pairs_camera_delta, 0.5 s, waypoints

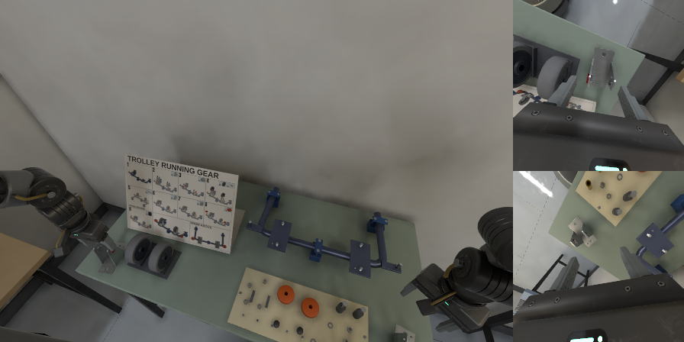R 385 317 541, 0 69 72, -55 -61 57, 76. L -502 234 752, 0 69 73, -98 -13 12, 76. Base. Camera 816, 0 -69 -73

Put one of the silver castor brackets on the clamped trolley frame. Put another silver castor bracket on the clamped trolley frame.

R: position x=+28 y=+102 z=+33 rotation rx=+0.3 ry=-16.6 rz=-17.6 | L: position x=+0 y=+0 z=+0 | base forward=+0 left=+0 turn_left=+0.0
